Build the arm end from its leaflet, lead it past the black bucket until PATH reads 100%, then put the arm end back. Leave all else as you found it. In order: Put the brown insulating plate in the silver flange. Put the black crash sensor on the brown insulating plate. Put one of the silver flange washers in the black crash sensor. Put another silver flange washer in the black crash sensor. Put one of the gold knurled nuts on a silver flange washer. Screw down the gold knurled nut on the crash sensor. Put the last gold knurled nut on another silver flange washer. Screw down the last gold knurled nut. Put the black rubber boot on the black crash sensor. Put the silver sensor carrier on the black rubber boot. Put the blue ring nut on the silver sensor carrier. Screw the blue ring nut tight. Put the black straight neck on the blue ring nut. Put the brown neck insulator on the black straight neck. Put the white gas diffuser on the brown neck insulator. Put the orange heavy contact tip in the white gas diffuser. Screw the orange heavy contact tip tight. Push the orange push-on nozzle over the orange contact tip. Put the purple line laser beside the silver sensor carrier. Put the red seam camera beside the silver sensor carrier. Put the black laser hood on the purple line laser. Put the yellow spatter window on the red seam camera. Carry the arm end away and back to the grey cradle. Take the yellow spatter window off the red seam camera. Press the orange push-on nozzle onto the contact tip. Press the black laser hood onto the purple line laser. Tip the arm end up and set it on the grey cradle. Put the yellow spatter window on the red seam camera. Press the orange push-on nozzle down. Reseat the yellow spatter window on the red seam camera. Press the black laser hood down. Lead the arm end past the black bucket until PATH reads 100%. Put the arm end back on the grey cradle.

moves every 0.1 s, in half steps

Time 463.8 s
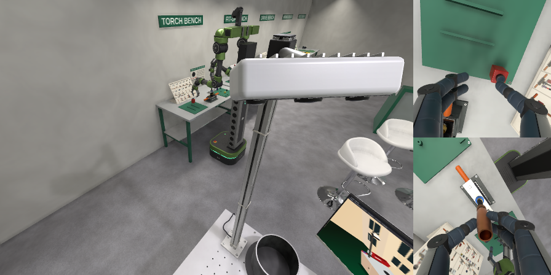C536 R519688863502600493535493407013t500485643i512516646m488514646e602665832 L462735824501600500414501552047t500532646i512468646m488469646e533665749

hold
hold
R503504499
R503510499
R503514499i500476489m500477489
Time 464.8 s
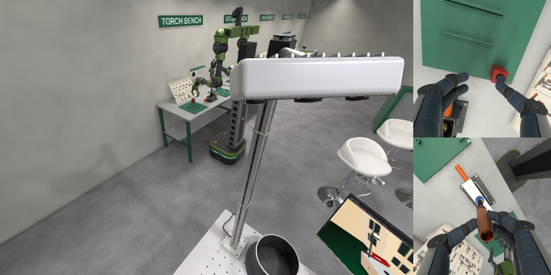C536 R519690863501600493535493407012t500486643i512516646m488515646e603665831 L462734823501600500414500552047t500532646i512468646m488469646e533665749

hold
hold
hold
R504510498
R503508499
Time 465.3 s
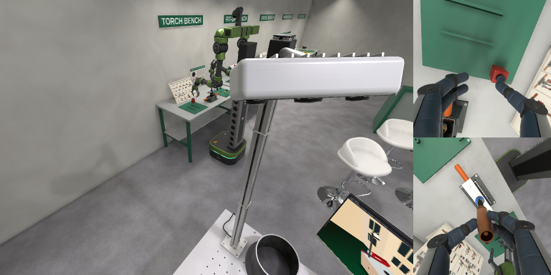C536 R519691863501600493535493407012t500486643i512516646m488515646e603665831 L462734823501600500414500552047t500532646i512468646m488469646e533665749

R503504499
R504500498
R504498498
R504494498
hold
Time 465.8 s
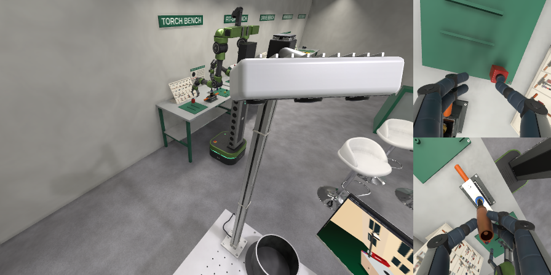C536 R519691863502600493535492407012t500486643i512516646m488515646e603665831 L462735824501600500414501552047t500532646i512468646m488469646e533665749

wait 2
Rt500521490i500482493m500482493
Rt500507497i500494498m500494498
Rt500499500i500501500m500501500
Rt500498500i500502500m500502500
Rt500498500i500503500m500503500
Rt500497500i500504500m500504500
Rt500490501i500509500m500511500
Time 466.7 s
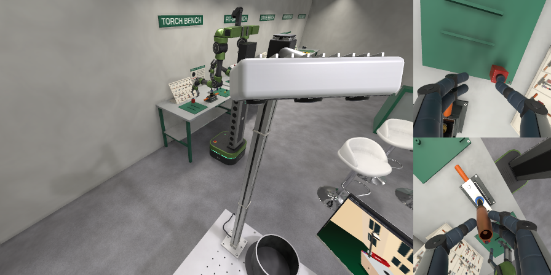C536 R519690863502600493535493407020t500482644i512520646m488518646e603665831 L462734823501600500414501552047t500532646i512468646m488469646e533665749

Rt500489501m500509500
Rt500492501
Rt500497501
Rt500499501
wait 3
R503496499
R503476499
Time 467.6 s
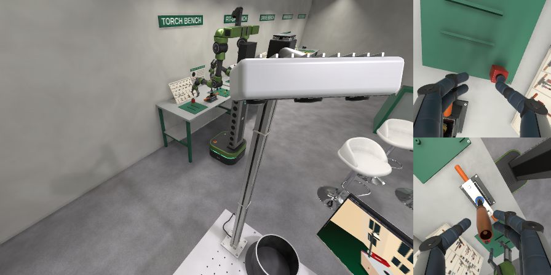C536 R519690863502600493535493407039t500471645i512528646m488527647e603665831 L462734824501600500414501552047t500532646i512468646m488469646e533665749

R501452498
R501430498
R502418501
R508422520
R514438544500502500500t500501500m500499500
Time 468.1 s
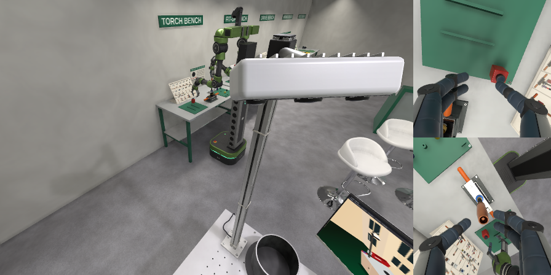C536 R520679863501600493535493407039t500471645i512528646m488527647e598665833 L462734823501600500414501552047t500532646i512468646m488469646e533665749

R522480576502504501500i500499500
R530524604503506499500
R536562620503506499500
R538582624503506499500
R538592624504506501500
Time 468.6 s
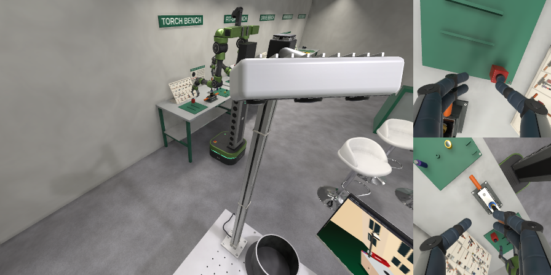C536 R524682882501600493533493406037t500472645i512527646m488526647e598665835 L462734824501600500414501552047t500532646i512468646m488469646e533665749

R539596622504506501500m500501500
R538598621506508502500
R538598621
R537598623506508502500
R537598623
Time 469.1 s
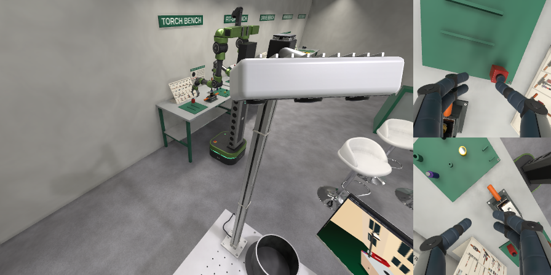C536 R531700905501600495529495404037t500472645i512527646m488527647e599665836 L462734824501600500414500552047t500532646i512468646m488469646e533665749

R537598623504508501500
R538598621504508501500
R537598623506508502500
R538598621506508502500
R537596623
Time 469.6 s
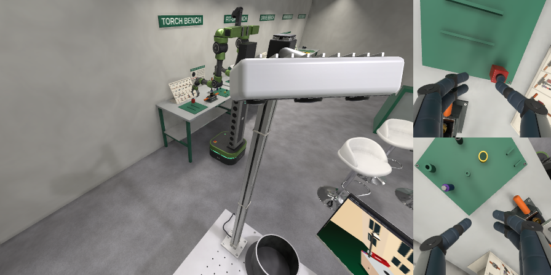C536 R538719928500600497524497403037t500472645i512527646m488527647e595664845 L462734824501600500414501552047t500532646i512468646m488469646e533665749

R535596622504506501500
R534594619506506499500
R533590613506506499500
R528574593
R523556572504504501500
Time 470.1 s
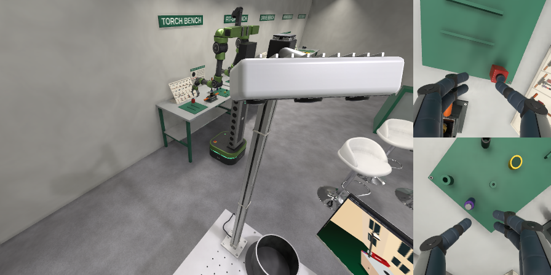C536 R544737951501600498520498402037t500472645i512527646m488527647e589658861 L462734824501600500414501552047t500532646i512468646m488469646e533665749

R515538549
R510524531
R506514516
R504506508
R502502504
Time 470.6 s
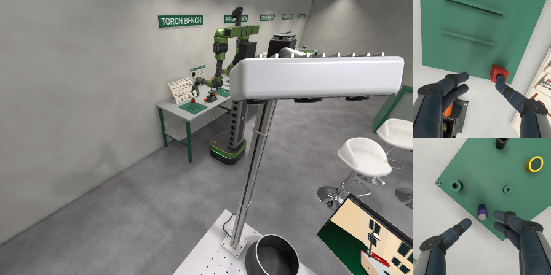C536 R546742958500600500519500402037t500472645i512527646m488527647e586655869 L462734824501600500414500552047t500532646i512468646m488469646e533665749

hold
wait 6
R499498497
R498496496
hold
hold
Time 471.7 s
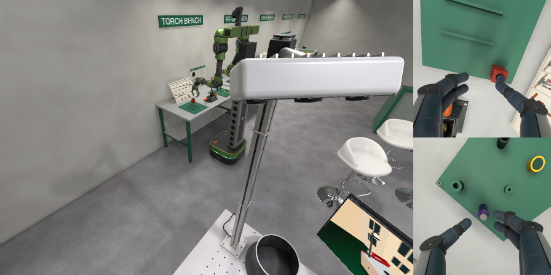C536 R546743958500600500519500402037t500472645i512527646m488527647e586655869 L462734824501600500414501552047t500532646i512468646m488469646e533665749

hold
hold
R498520496
R493540495
R493556495
R495558497502500501500
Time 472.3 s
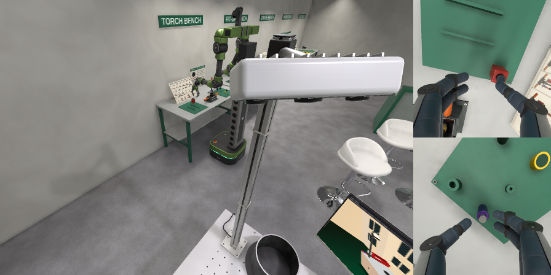C536 R545747958500600500519500402037t500472645i512527646m488527647e584653872 L462734824501600500414500552047t500532646i512468646m488469646e533665749

R499550497
R499540497
hold
R501512496
hold
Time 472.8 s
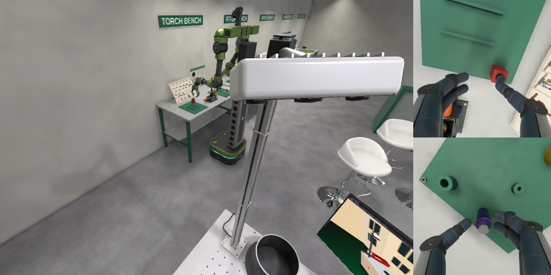C536 R545755958500600500519500402037t500472645i512527646m488527647e581649878 L462734824501600500414501552047t500532646i512468646m488469646e533665749

Rt500504500i500496500m500496500
Rt500512500i500488500m500488500
Rt500512500
Rt500511500i500489500m500488500
Rt500507497i500495498m500495498
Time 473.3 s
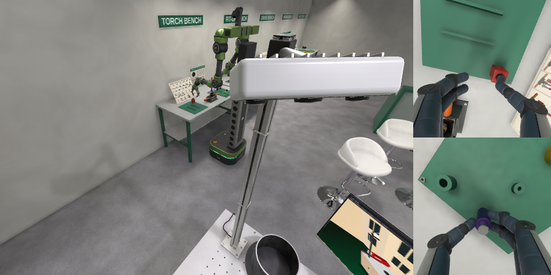C536 R545755958500600500519500402018t500482646i512518647m488517647e581649878 L462734824501600500414501552047t500532646i512468646m488469646e533665749

Rt500518491i500485494m500488495
Rt500524486i500480490m500483491
Rt500519491i500483493m500486494
Rt500520491i500479492m500484494
Rm500483493
R502494497
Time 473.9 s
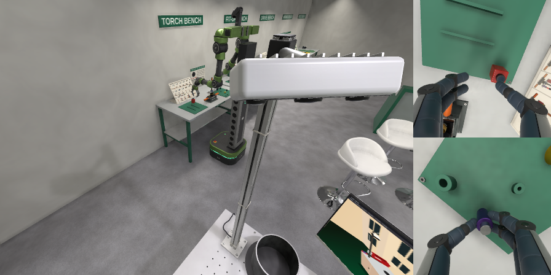C536 R545755958500600500519500402015t500485644i512518647m488516646e581649878 L462734824501600500414501552047t500532646i512468646m488469646e533665749

R502488497i500479491
R502480497
R501470498
R501466498
R501472498
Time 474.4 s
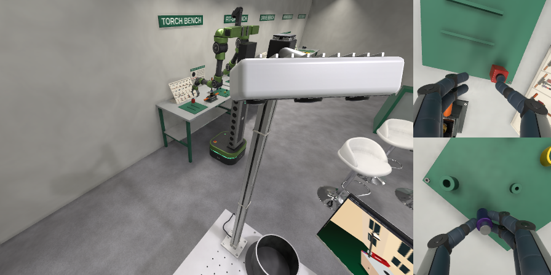C536 R545752958500600500519500402015t500485644i512518647m488516646e583651875 L462734824501600500414501552047t500532646i512468646m488469646e533665749

Rt500523489i500476490m500481492
R499490497t500526487i500474489m500479491
Rt500528484i500472486m500476489
hold
R502496497m500477489
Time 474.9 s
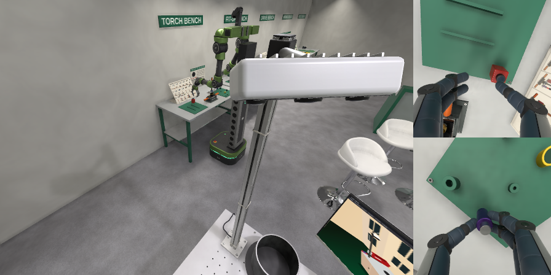C536 R545750958500600500519500402014t500485644i512518646m488515646e584652873 L462734824501600500414501552047t500532646i512468646m488469646e533665749

Rt500528485
hold
hold
R494486469500494500500
R486472439498486499500
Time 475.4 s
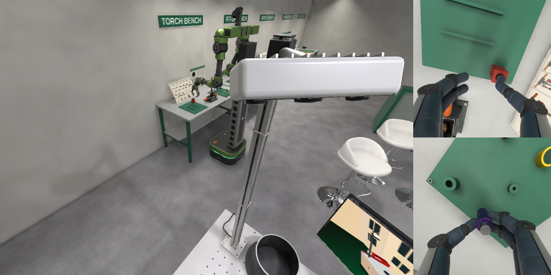C536 R545750957500600500519500402014t500485644i512518646m488515646e584653872 L462734824501600500414501552047t500532646i512468646m488469646e533665749

R478458405497478501500
R476448384497472501500
R472442371497468501500
R473440367498466499500
R471440366498466499500
